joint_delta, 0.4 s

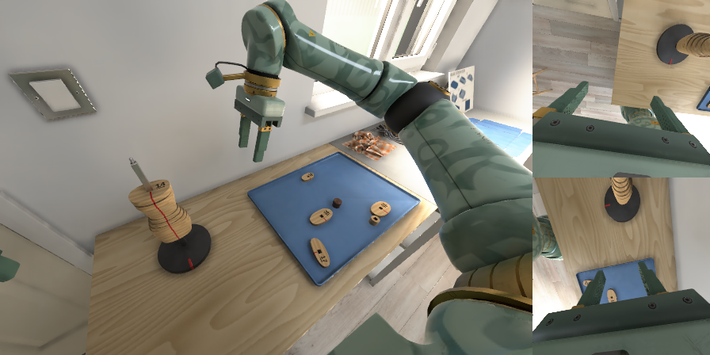R joints 110 42 -73 98 -117 123 -78, 516 -170 295, -1 23 -97, 100 9 1, 59. L joints 139 59 -101 122 156 -120 103, 414 256 298, 0 0 -100, 0 -100 0, 110. Torso joints 219. Base. Head -28 42. Camera 194 -39 518, 66 -35 -67, -47 -88 0

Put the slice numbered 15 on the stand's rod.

R562662384614429553395500 L500499500500500500501500 B500500500
